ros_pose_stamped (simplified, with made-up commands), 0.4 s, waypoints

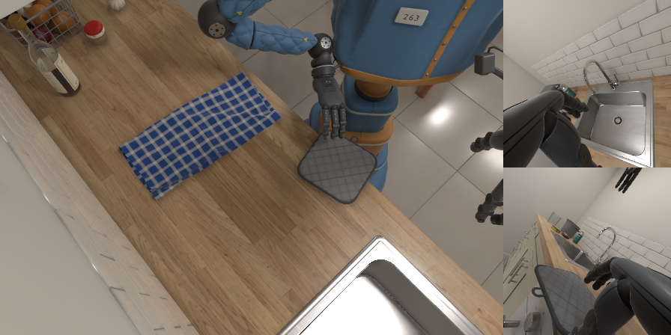R 255 -180 62, 47 10 -88, 86 17 48, 80, tips 16 -1 124, 28 95 125, 6 95 125, -17 95 122. L 562 -27 452, 1 0 -100, -100 0 -1, 96, tips 17 13 122, 29 -105 124, 6 -107 125, -18 -107 121. Camera 784 -380 990, -38 -2 -92, -6 100 0
right_pose: {position: {x: 0.2553, y: -0.1798, z: 0.0616}, orientation: {x: 0.615, y: 0.749, z: 0.194, w: 0.155}}
right_gripper: {position: 0.0800}
right_thumb: {thumb_x: 0.0164, thumb_y: -0.0013, thumb_z: 0.1241}
right_index: {index_x: 0.0280, index_y: 0.0952, index_z: 0.1251}
right_middle: {middle_x: 0.0056, middle_y: 0.0953, middle_z: 0.1246}
right_ring: {ring_x: -0.0169, ring_y: 0.0946, ring_z: 0.1215}
left_pose: {position: {x: 0.5623, y: -0.0274, z: 0.4520}, orientation: {x: -0.706, y: 0.708, z: -0.004, w: 0.004}}
left_gripper: {position: 0.0960}
left_thumb: {thumb_x: 0.0168, thumb_y: 0.0127, thumb_z: 0.1216}
left_index: {index_x: 0.0289, index_y: -0.1049, index_z: 0.1239}
left_middle: {middle_x: 0.0056, middle_y: -0.1070, middle_z: 0.1249}
left_ring: {ring_x: -0.0180, ring_y: -0.1071, ring_z: 0.1214}

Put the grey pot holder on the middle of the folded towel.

right_pose: {position: {x: 0.2509, y: -0.1802, z: 0.0585}, orientation: {x: 0.605, y: 0.754, z: 0.201, w: 0.162}}
right_gripper: {position: 0.0797}
right_thumb: {thumb_x: 0.0166, thumb_y: -0.0006, thumb_z: 0.1241}
right_index: {index_x: 0.0278, index_y: 0.0946, index_z: 0.1251}
right_middle: {middle_x: 0.0056, middle_y: 0.0946, middle_z: 0.1246}
right_ring: {ring_x: -0.0166, ring_y: 0.0940, ring_z: 0.1215}
left_pose: {position: {x: 0.5627, y: -0.0269, z: 0.4520}, orientation: {x: -0.701, y: 0.713, z: -0.006, w: 0.006}}
left_thumb: {thumb_x: 0.0169, thumb_y: 0.0128, thumb_z: 0.1225}
left_index: {index_x: 0.0290, index_y: -0.1066, index_z: 0.1236}
left_middle: {middle_x: 0.0056, middle_y: -0.1066, middle_z: 0.1248}
left_ring: {ring_x: -0.0183, ring_y: -0.1065, ring_z: 0.1215}
